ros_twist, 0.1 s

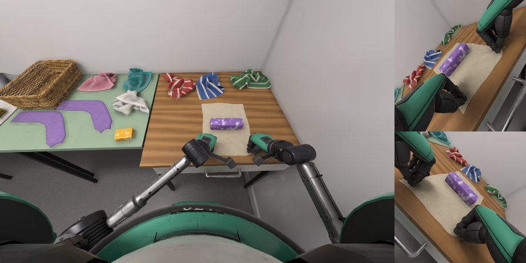R 363 -236 819, 4 1 -100, 97 25 4, 0, tips 13 50 123, 22 47 125, 2 48 125, -12 47 122, -27 49 110. L 361 -52 819, 3 -2 -100, -93 37 -4, 0, tips 14 -46 124, 22 -48 125, 6 -50 126, -13 -47 122, -28 -49 109. Base. Head 0 52. Camera 104 0 1346, 57 0 -82, 0 -100 0

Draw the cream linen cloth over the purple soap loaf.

right_twist: {linear: {x: 0.022, y: 0.000, z: 0.060}, angular: {x: 0.00, y: 0.00, z: 0.00}}
right_gripper: {position: 0.000}
right_thumb: {thumb_x: 0.000, thumb_y: 0.000, thumb_z: 0.000}
right_index: {index_x: 0.000, index_y: 0.000, index_z: 0.000}
right_middle: {middle_x: 0.000, middle_y: 0.000, middle_z: 0.000}
right_ring: {ring_x: 0.000, ring_y: 0.000, ring_z: 0.000}
right_little: {little_x: 0.000, little_y: 0.000, little_z: 0.000}
left_twist: {linear: {x: 0.018, y: -0.002, z: 0.061}, angular: {x: 0.00, y: 0.00, z: 0.00}}
left_gripper: {position: 0.000}
left_thumb: {thumb_x: 0.000, thumb_y: 0.000, thumb_z: 0.000}
left_index: {index_x: 0.000, index_y: 0.000, index_z: 0.000}
left_middle: {middle_x: 0.000, middle_y: 0.000, middle_z: 0.000}
left_ring: {ring_x: 0.000, ring_y: 0.000, ring_z: 0.000}
left_little: {little_x: 0.000, little_y: 0.000, little_z: 0.000}
cmd_vel: {linear: {x: 0.000, y: 0.000}, angular: {z: 0.00}}
head: {pan: 0.00, tilt: 0.00}
